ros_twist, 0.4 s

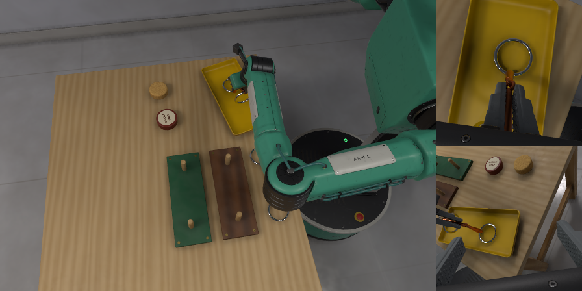R 609 -368 1040, 36 66 -66, 68 -67 -29, 110. L 543 -100 873, 19 -41 -89, -92 -40 -1, 9. Camera 625 586 1769, -1 -44 -90, -100 -2 2

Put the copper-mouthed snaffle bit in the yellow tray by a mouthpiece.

right_twist: {linear: {x: 0.000, y: 0.001, z: 0.000}, angular: {x: 0.00, y: 0.00, z: 0.00}}
right_gripper: {position: 0.110}
left_twist: {linear: {x: -0.054, y: 0.124, z: -0.059}, angular: {x: 0.02, y: 0.01, z: 0.00}}
left_gripper: {position: 0.000}
